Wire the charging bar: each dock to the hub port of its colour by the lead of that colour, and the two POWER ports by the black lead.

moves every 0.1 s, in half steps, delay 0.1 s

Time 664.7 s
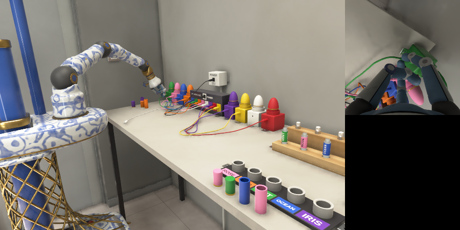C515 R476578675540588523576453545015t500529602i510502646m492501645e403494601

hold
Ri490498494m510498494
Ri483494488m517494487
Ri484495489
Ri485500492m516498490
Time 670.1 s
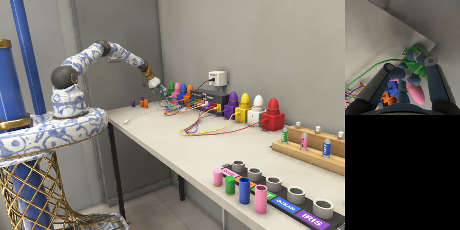C515 R475578675541588523576453545028t500528602i516509647m484509647e402493601

Rt500500501
Rt500500501i497498500m503499500
Rm503499500
Ri497498500m503498500
Rt500500499i497498500
Rm503498500
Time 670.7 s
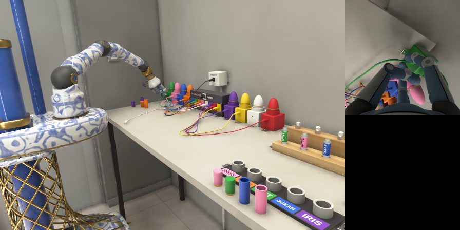C515 R475578675541588523576453545020t500528602i511506647m488506647e402493601

Ri497499500
Ri497499500m503499500
Ri497499500m504499500
Rt500499499i496499499m505500499
Rt500500501i495499499m506499498
R506500502t500500501i494498497m508499496
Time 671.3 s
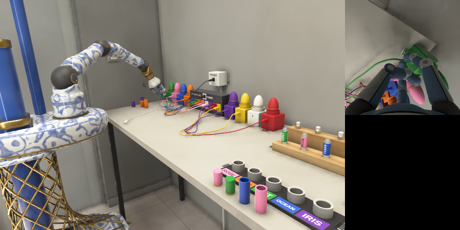C515 R475578675541588523576453545017t500528602i510505648m490505648e402493601

R512500503i493498496m508499495
R514500505i492499495m509499494
R512500507i492503496m509502495
R510500504i491507497m509506497
R508500502
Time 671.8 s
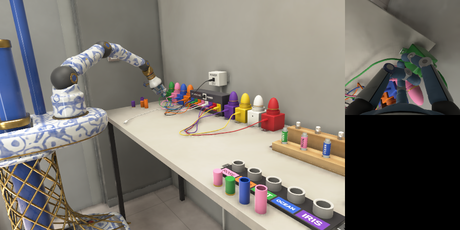C515 R476578676540588523576453545015t500528603i509500645m491501644e404495601

hold
hold
Ri489498494m511498494
Ri482495487m518494487
Rm518495487
Ri483498490m517498489
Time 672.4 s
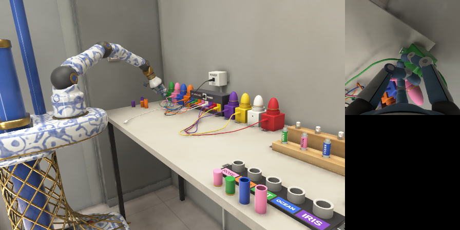C515 R477578676541588523576453545014t500528603i509497643m492498642e404495601

Ri484501492m516500492
Rm515501492
hold
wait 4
R508500504
R516500509
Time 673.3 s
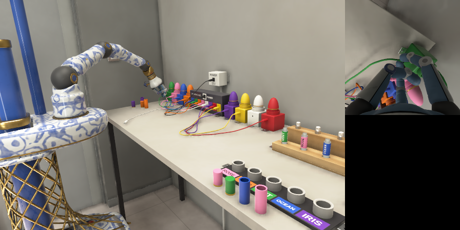C515 R477578676541588523576453545015t500528603i508497642m492497642e405495601

R521500511
R525500513
R527500515
R529500515
R529504515
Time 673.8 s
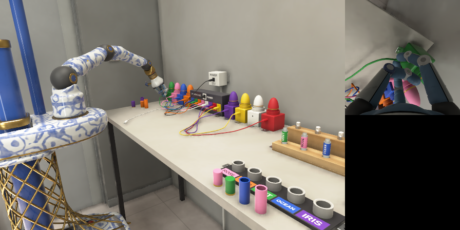C515 R480577678540589523576453545020t500528603i508490639m491490638e408500602

R531504516
R527506513
R523506511t500500499
hold
hold
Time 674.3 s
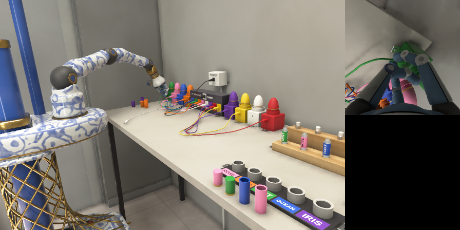C515 R482577679540589523577454545029t500528602i507483635m490482635e411504602

R506506498
R489504487
R477504481
R475504481t500500501
R485502487i483502492m516502492
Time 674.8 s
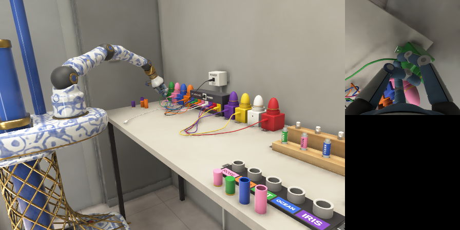C515 R479578677541588524576453545015t500528602i508496641m492496641e405495601

Ri482497489m516496489
R496502496
Rt500500499m516495489
Rm515495490
Ri504503500m494504502
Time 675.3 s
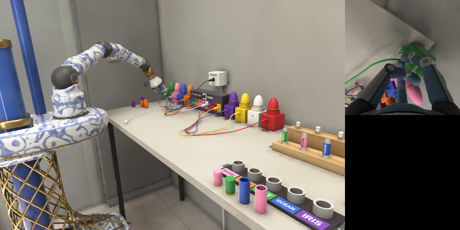C515 R478578676541588524576453545013t500528602i508500643m493500641e404494601

Rt500500501i511506499m488507500
R496502498i511506499m489506499
Ri512506499m487507500
Ri506506503m493506504
Ri501504504m498504505
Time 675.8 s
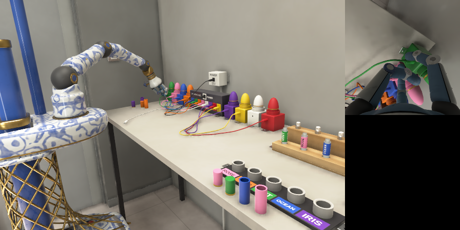C515 R477578675541588524576453545031t500528603i520506642m481507641e404494601

Ri498503504m502502504
Ri497501502
Rt500500499
hold
Ri499500500m501500500
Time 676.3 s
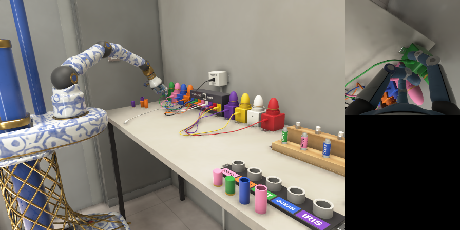C515 R477578675541588523576453545032t500528602i519510646m481510646e404494601

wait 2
R481490489500508500500
R457480476500516500500
R434462463502534500500e418454502
R426456454500550502500e402464503
R422464450500560502500
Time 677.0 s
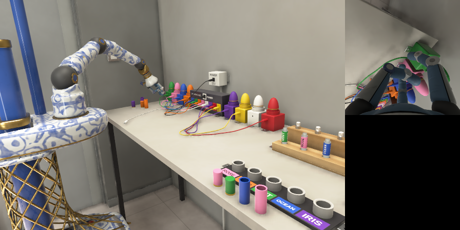C515 R469574671543588519581453535031t500528602i519510646m482510646e394488601

R424476446500566502500
R428484446500568502500
R432486447498568502500
R434488449498570502500
R434490449500570502500
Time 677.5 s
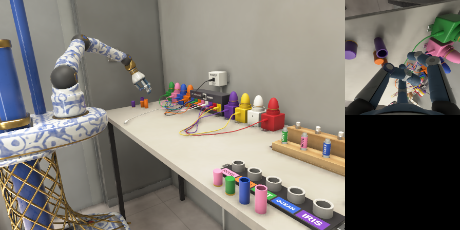C515 R448568655544589490587455479031t500528602i518510646m482510646e371485601

R436492449500570502500
R438492449500570502500
R440490447500570502500
R440490447500570502500
R439492443500572504500
